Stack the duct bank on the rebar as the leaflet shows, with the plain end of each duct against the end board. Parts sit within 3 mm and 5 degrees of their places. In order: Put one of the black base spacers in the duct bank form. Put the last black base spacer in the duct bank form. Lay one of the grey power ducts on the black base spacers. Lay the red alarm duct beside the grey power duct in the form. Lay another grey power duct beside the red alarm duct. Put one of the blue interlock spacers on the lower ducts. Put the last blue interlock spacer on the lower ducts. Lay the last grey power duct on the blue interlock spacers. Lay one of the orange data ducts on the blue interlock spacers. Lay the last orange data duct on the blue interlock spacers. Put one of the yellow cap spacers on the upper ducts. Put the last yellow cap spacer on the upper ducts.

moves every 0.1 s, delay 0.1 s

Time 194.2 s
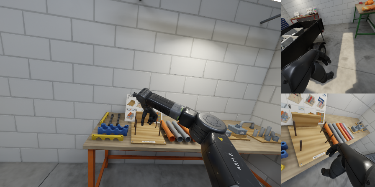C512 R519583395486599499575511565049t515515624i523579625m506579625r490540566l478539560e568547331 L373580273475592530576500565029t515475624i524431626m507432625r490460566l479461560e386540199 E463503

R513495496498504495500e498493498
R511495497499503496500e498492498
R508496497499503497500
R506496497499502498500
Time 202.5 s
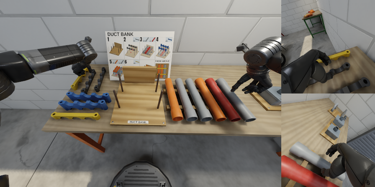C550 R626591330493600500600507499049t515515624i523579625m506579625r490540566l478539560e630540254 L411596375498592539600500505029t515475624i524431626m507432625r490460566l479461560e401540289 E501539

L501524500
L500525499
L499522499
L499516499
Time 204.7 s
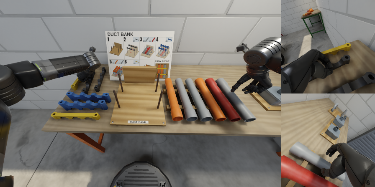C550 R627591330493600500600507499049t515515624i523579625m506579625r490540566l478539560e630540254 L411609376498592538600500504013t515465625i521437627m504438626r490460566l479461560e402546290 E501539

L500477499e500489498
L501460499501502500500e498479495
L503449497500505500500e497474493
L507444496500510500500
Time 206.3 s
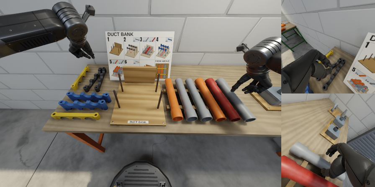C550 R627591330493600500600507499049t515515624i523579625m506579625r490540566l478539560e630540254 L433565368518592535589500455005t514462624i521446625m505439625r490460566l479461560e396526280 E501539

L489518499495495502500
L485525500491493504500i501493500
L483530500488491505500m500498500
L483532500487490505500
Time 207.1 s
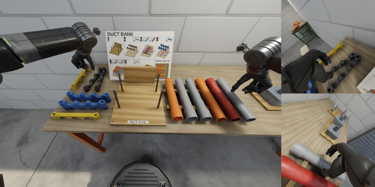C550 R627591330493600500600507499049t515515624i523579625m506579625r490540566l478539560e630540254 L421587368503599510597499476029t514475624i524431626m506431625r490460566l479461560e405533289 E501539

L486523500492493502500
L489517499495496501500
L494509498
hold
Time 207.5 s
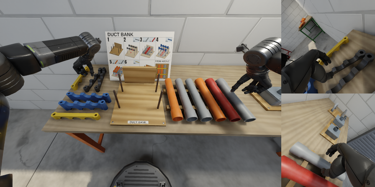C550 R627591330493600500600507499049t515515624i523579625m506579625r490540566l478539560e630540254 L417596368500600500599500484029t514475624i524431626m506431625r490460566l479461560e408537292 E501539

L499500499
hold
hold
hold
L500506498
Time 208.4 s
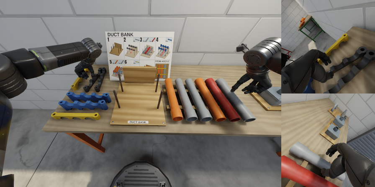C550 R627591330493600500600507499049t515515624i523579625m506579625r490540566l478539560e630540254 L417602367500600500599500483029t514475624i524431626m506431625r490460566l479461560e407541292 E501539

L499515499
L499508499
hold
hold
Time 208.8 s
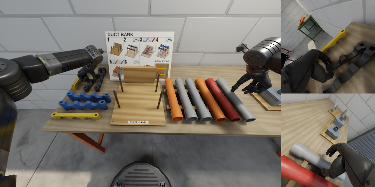C550 R627591330493600500600507499049t515515624i523579625m506579625r490540566l478539560e630540254 L417609367500600500599500483029t514475624i524431626m506431625r490460566l479461560e407544293 E501539

hold
Lt502487500i498506500m497507500
hold
Li498506500m498507500
Lt500494500i499506500m500504500
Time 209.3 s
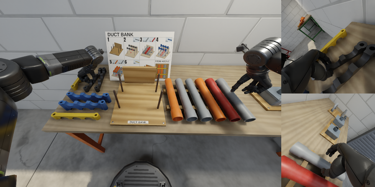C550 R627591330493600500600507499049t515515624i523579625m506579625r490540566l478539560e630540254 L416609367500600500599500484016t516467625i522435626m504436625r490460566l479461560e407544293 E501539

Lt500491498i499506500m501507499
Lt501486496i499506500m501509498
Lt500485496i499508499m501510498
Lt500485495i499508498m500510496
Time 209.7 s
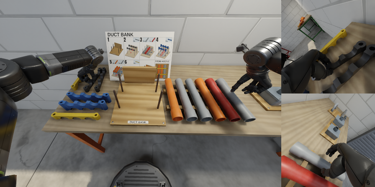C550 R627591330493600500600507499049t515515624i523579625m506579625r490540566l478539560e630540254 L416609367500600500599500483014t516466626i521437627m504438626r490460566l479461560e407544293 E501539

Lt499484495m500510495
Lm499508496
hold
hold
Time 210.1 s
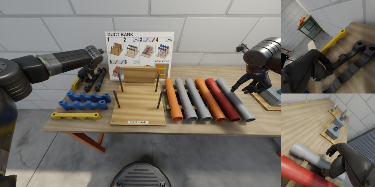C550 R627591330493600500600507499049t515515624i523579625m506579625r490540566l478539560e630540254 L416609367500600500599500483013t515467626i521438627m503439626r490460566l479461560e407544293 E501539

L499489499e502492500
L499476499
L500458499501502500500
L500447499500505500500
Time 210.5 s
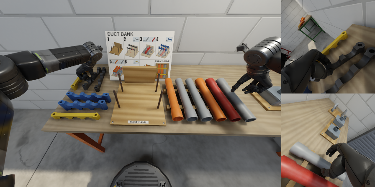C550 R627591329493600500600507499049t515515624i523579625m506579625r490540566l478539560e630540254 L417603367500600500599500483013t515467626i520438627m503439626r490460566l479461560e407541292 E501539

L499441499500511500500
L499441499500516500500e492472487
L499443499500520500500e491473485
L500444499500520500500e492476485
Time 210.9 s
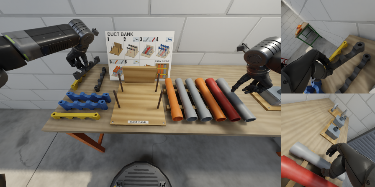C550 R627591330493600500600507499049t515515624i523579625m506579625r490540566l478539560e630540254 L417578367500600500593500463013t515467626i520438627m503439626r490460566l479461560e404529287 E501539

L503445498500520500500e494480487
L510447496500521500500e497480488
L525463491500521500500e499485492
L540478487500521499500e500489494
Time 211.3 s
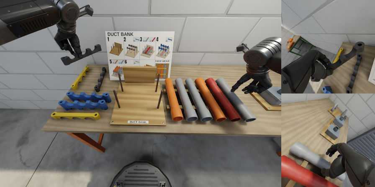C550 R627591330493600500600507499049t515515624i523579625m506579625r490540566l478539560e630540254 L421558366500600500579500439013t515467626i520438627m503439626r490460566l479461560e402521282 E501539

L550492484500521499500e501494497
L553497483500521500500e504495500
L553500482500520500500e506496502
L553499483500520499500
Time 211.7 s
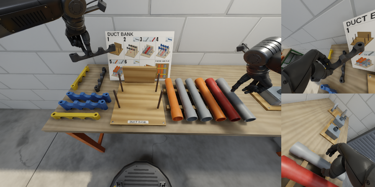C550 R627591330493600500600507499049t515515624i523579625m506579625r490540566l478539560e630540254 L439557361500600500561500421013t515467626i520438627m503439626r490460566l479461560e402519281 E501539

L552499483500520499500
L553499483500521499500
L552500483500521500500e514496506
L552500483500521500500e516496507
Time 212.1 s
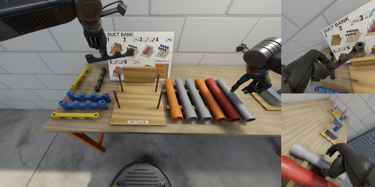C550 R627591330493600500600507499049t515515624i523579625m506579625r490540566l478539560e630540255 L461557354500600500537500407013t515467626i520438627m503439626r490460566l479461560e406518283 E501539

L551499483500520499500e517496507
L551501483500520499500
L545511485500517499500
L538520487500514499500
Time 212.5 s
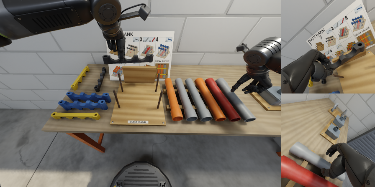C550 R627591330493600500600507499049t515515624i523579625m506579625r490540566l478539560e630540255 L481557348500600500509500400013t515467626i520438627m503439626r490460566l479461560e412516286 E501539

L523524492500508499500
L509521496500504500500
L500512499
hold
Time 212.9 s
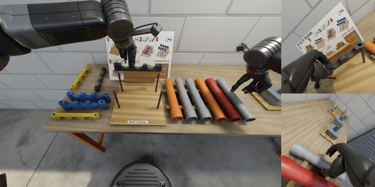C550 R626591330493600500600507499049t515515624i523579625m506579625r490540566l478539560e629540254 L490567346500600500499500400013t515467626i520438627m503439626r490460566l479461560e416520289 E501539

hold
hold
hold
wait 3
L499500499500501498500
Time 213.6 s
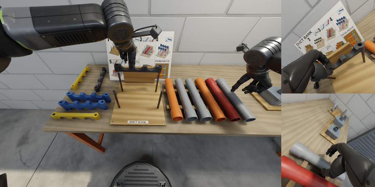C550 R626591330493600500600507499049t515515624i523579625m506579625r490540566l478539560e629540254 L490567346500600500499500400013t515467626i520438627m503439626r490460566l479461560e416521290 E501539

L498501499501502497500
L497504498501504496500
L498505498501505495500
L498507499500504496500
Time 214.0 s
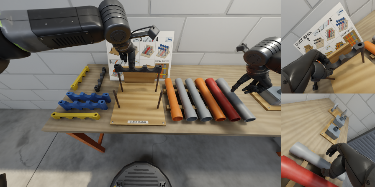C550 R626591330493600500600507499049t515515624i523579625m506579625r490540566l478539560e629540254 L490568346503600500496501400013t515467626i520438627m503439626r490460566l479461560e413522289 E501539

L499509500e496504500
L499514499
L499521498
L499530499
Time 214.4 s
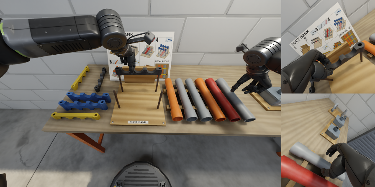C549 R626591330493600500600507499049t515515624i523579625m506579625r490540566l478539560e630540255 L490572346506600500493501400013t515467626i520438627m503439626r490460566l479461560e411525289 E501539

L499538500
L499541499e499518506
L499541498e501517506
L499540498e501518506
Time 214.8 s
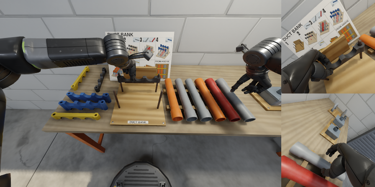C549 R626591330493600500600507499049t515515624i523579625m506579625r490540566l478539560e630540255 L490587346506600500493500400013t515467626i520438627m503439626r490460566l479461560e410532292 E501539

L499539499e501519506
L499531499
L499519499
L499511499
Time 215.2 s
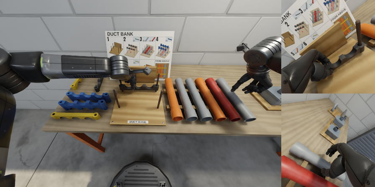C550 R626591330493600500600507499049t515515624i523579625m506579625r490540566l478539560e630540254 L490603345506600500493500400013t515466626i520438627m503439626r490460566l479461560e411539294 E501539

L499507499
L499503499
hold
hold
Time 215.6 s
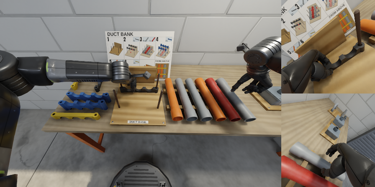C550 R626591330493600500600507499049t515515624i523579625m506579625r490540566l478539560e630540254 L490606346506600500493501400013t515466626i520438627m503439626r490460566l479461560e411540294 E501539

Lt499497499i500504499m501500500
Lt500501500i500501500m500501500
Li500499500m500499500
L499497499t500501500i500498500m499499500
L499488499t500501500i499498500m499498500
L499476499t500502500i499497500m499497500
L499460499500497499500t500508499i501494499m501492499e500480495
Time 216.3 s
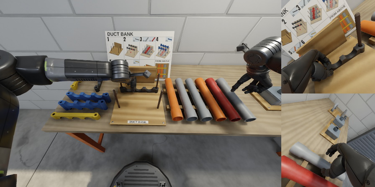C550 R626591330493600500600507499049t515515624i523579625m506579625r490540566l478539560e630540254 L490603346506600500493501400018t515469626i520436627m502437626r490460566l479461560e411540294 E501539

L498450499500493498500i502494499m503492499e502475494
L497446501500488497500t500505499i503497499m503496500e504474494
L494451502500483496500m503500500e505477495
L490455505500481496500e505478494
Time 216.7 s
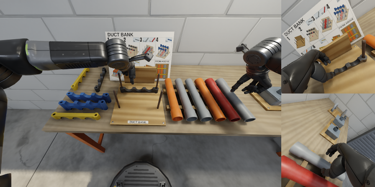C549 R626591330493600500600507499049t515515624i523579625m506579625r490540566l478539560e630540255 L489585346509600501505501400031t515476625i522430626m505429626r490460566l479461560e411531292 E501539

L485459507501480496500i501501499
L479465510501480496500
L474468514502480495500
L469476517502480496500t500499500
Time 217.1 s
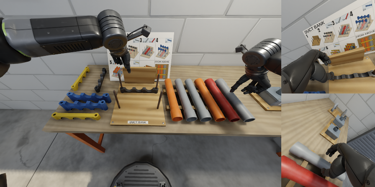C549 R626592330493600500600507499049t515515624i523579625m506579625r490540566l478539560e629540255 L483570350515599506532501405030t515476625i523432625m506431626r490460566l479461560e412524290 E501539

L466482518502480496500
L464489520502480496500e494499496
L463493521502480496500e495500497
L462498521503480497500e495502498
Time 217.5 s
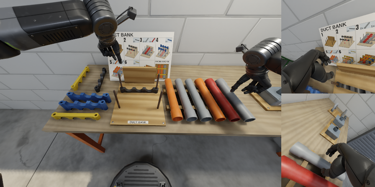C550 R626591330493600500600507499049t515515624i523579625m506579625r490540566l478539560e630540255 L470563358518598513557500418029t515475625i523432625m506431626r490460566l479461560e409522287 E501539

L463499520504480497500e495502498
L463502520504480497500
L463502521503480497500
L464504521503481497500
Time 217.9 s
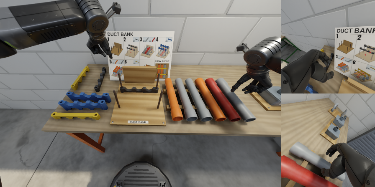C550 R627591330493600500600507499049t515515624i523579625m506579625r490540566l478539560e630540255 L453563368517596523579500439029t515475625i523432625m506431626r490460566l479461560e407523287 E501539

L464507520504480498500
L466513519505480498500
L467517518505480498500e506508507
L471523516505480499500e507510508
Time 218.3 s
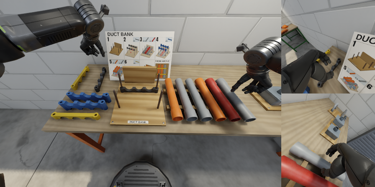C550 R627591330493600500600507499049t515515624i523579625m506579625r490540566l478539560e630540254 L441567376514594531592500460029t515475625i523432625m506431626r490460566l479461560e407526288 E501539

L475528514505480499500
L481534510504481499500
L485537508504481499500
L490542504504483500500
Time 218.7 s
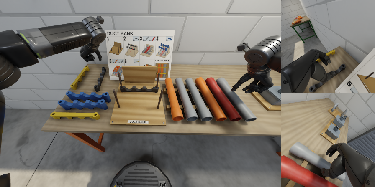C550 R627590329493600500600507499049t515515624i523579625m506579625r490540566l478539560e630540254 L432578381505592539599500486029t515475625i523432625m506431626r490460566l479461560e410531291 E501539

L493544502504485500500
L497536501503491500500e510518508
L498524500
L499511499500499500500
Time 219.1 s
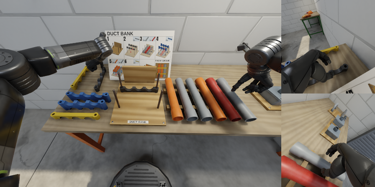C550 R627591329493600500600507499049t515515624i523579625m506579625r490540566l478539560e630540254 L429595383498590544600500504029t515475625i523432625m506431626r490460566l479461560e415541296 E501539

hold
hold
hold
hold
L499507498
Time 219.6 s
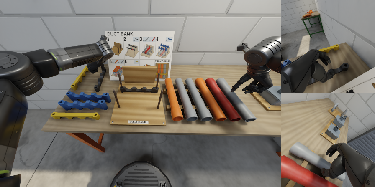C550 R627591329493600500600507499049t515515624i523579625m506579625r490540566l478539560e630540254 L429596383498590543600500504029t515475625i523432625m506431626r490460566l479461560e415542296 E501539

L499516497501500499500
L499523497
L499524498
L499521499
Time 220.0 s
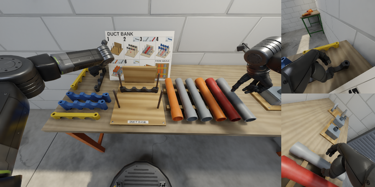C550 R627591329493600500600507499049t515515624i523579625m506579625r490540566l478539560e630540254 L429603382499590544600500504029t515475625i523432625m506431626r490460566l479461560e414545296 E501539

L499516499
L500508499
hold
hold
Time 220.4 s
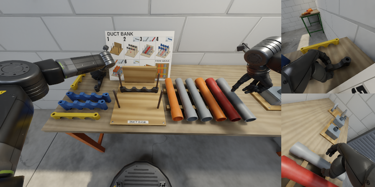C550 R627591329493600500600507499049t515515624i523579625m506579625r490540566l478539560e630540254 L429609382498590544600500504029t515475625i523432625m506431626r490460566l479461560e415549297 E501539

hold
L499500499t501487500i498506501m498508500
hold
L499499499m498507500
Lt500493499i499507499m499504499
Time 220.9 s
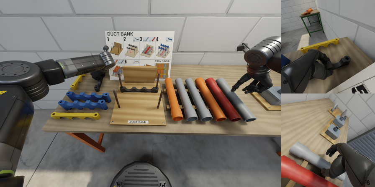C550 R627591329493600500600507499049t515515624i523579625m506579625r490540566l478539560e630540254 L429609382498590544600500504015t516466625i522436626m504436626r490460566l479461560e415549297 E501539

Lt500490498i499508499m500507498
Lt500488496m500509497
Li499508498m501510496
Lt499487496i499509498m501510495
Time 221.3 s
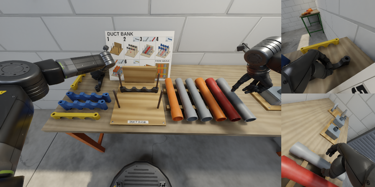C550 R627591329493600500600507499049t515515624i523579625m506579625r490540566l478539560e630540254 L429609382498590544600500504013t516466626i521438627m503438626r490460566l479461560e415549297 E501539

Lt499484495
Lt499481494m501509495
hold
hold
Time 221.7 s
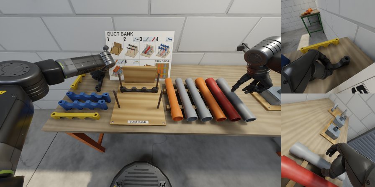C550 R627591329493600500600507499049t515515624i523579625m506579625r490540566l478539560e630540254 L429609382498590544600500504013t515467626i520439627m504439625r490460566l479461560e415549297 E501539

L499488499e502492500
L499476499e501486499
L499458499e500478497
L499448499
